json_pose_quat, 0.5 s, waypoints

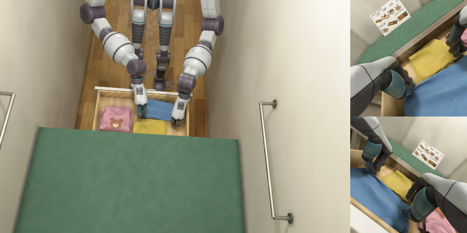R 631 -25 736, 24 3 -97, 96 12 24, 30, tips 21 33 153, 30 84 155, 6 83 154. L 673 167 726, 2 0 -100, -99 11 -2, 0, tips 21 -49 153, 33 -60 154, 5 -63 154. Base. Camera 1506 -3 2385, -46 9 -88, -2 99 11
{"right": {"position": [0.631, -0.025, 0.736], "rotation": [0.078, 0.658, 0.743, 0.091], "gripper": 0.030, "thumb": [0.021, 0.033, 0.153], "index": [0.030, 0.084, 0.155], "middle": [0.006, 0.083, 0.154]}, "left": {"position": [0.673, 0.167, 0.726], "rotation": [0.007, -0.669, 0.744, -0.010], "gripper": 0.000, "thumb": [0.021, -0.049, 0.153], "index": [0.033, -0.060, 0.154], "middle": [0.005, -0.063, 0.154]}, "base": [0.000, 0.000, 0.000]}

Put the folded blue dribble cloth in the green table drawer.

{"right": {"position": [0.624, -0.026, 0.735], "rotation": [0.080, 0.658, 0.743, 0.093], "gripper": 0.025, "thumb": [0.022, 0.034, 0.153], "index": [0.030, 0.080, 0.154], "middle": [0.006, 0.079, 0.154]}, "left": {"position": [0.672, 0.167, 0.726], "thumb": [0.024, -0.076, 0.142], "index": [0.029, -0.045, 0.147], "middle": [0.007, -0.056, 0.150]}}
